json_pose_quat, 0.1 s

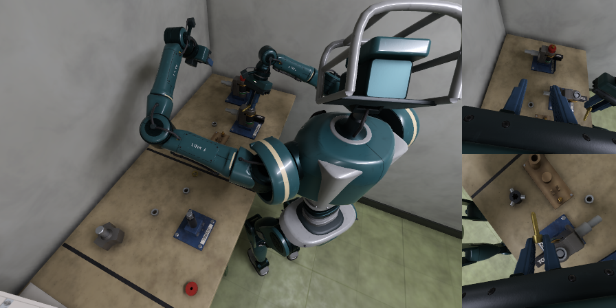R 447 53 205, -13 32 -94, 95 30 -2, 14. L 587 203 366, 46 -54 -71, -76 -64 -1, 40. Base. Camera -191 433 819, 55 -24 -80, -40 -92 0
{"right": {"position": [0.447, 0.053, 0.205], "rotation": [0.148, -0.582, -0.794, -0.094], "gripper": 0.014}, "left": {"position": [0.587, 0.203, 0.366], "rotation": [0.159, 0.837, -0.391, 0.348], "gripper": 0.040}, "base": [0.000, 0.000, 0.000]}

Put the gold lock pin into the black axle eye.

{"right": {"position": [0.464, 0.008, 0.211], "rotation": [0.140, -0.445, -0.883, -0.057], "gripper": 0.000}}
